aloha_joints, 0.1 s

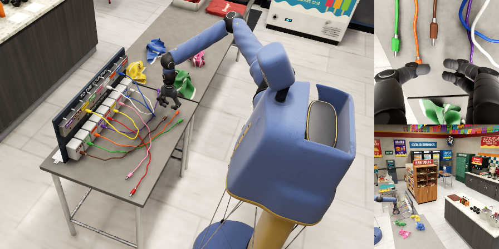R joints 100 61 -125 108 -68 -5 146, 652 -488 50, -2 -7 -100, 98 -20 0, 24, tips 0 -24 159, 15 23 160, -15 23 160. Torso joints 763. Base. Camera 150 1082 1547, 16 -69 -71, -95 -30 8
[1.750, 1.061, -2.177, 1.880, -1.183, -0.094, 2.553, 0.16, 0.000, -0.024, 0.159, 0.015, 0.023, 0.160, -0.015, 0.023, 0.160, 0.763, 0.000, 0.000, 0.000]

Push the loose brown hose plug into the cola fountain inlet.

[1.735, 1.014, -2.166, 1.904, -1.177, -0.105, 2.620, 0.16, 0.000, -0.025, 0.159, 0.015, 0.022, 0.160, -0.015, 0.023, 0.160, 0.763, 0.000, 0.000, 0.000]
